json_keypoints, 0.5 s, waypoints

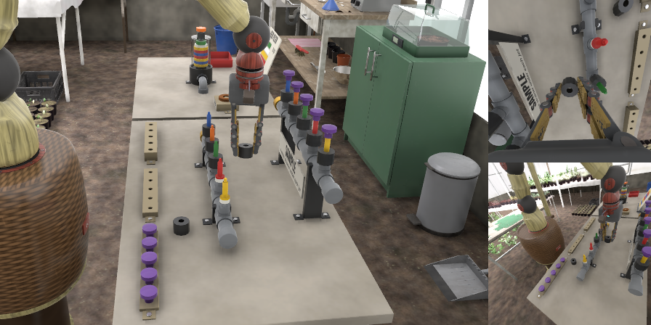R 587 91 138, 0 6 -100, -100 2 0, 35. Camera 504 -1079 697, 6 89 -46, 100 -5 4
{"arm": {"points": [587.6, 83.2, 258.0, 614.6, 90.3, 138.1, 559.8, 91.4, 138.3]}}

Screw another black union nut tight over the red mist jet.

{"arm": {"points": [553.9, 20.5, 302.8, 551.7, 45.5, 183.4, 523.1, 10.5, 185.1]}}
